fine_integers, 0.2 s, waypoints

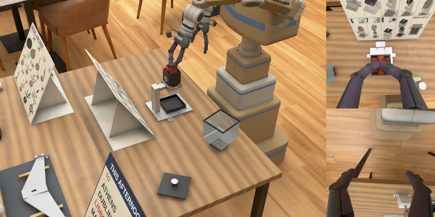R 260 -122 81, 19 0 -98, -1 100 0, 120, tips 0 -69 146, 0 68 146. L 592 198 242, 44 0 -90, 0 -100 -1, 0, tips 0 7 146, 0 -7 146. Base. Camera 1273 1507 1171, -34 -70 -63, -90 45 -1
26022,-12178,8064,-198,29499,30,12026,0,-6861,14635,0,6824,14625,59221,19815,24198,-30544,16,-7139,0,0,652,14551,0,-708,14622,0,0,0

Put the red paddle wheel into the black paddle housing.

25991,-12135,8082,-194,29500,31,12040,0,-6856,14637,0,6832,14618,59219,19777,23960,-30261,-70,-8238,14,0,-819,13829,0,1489,13447,-23,-24,2
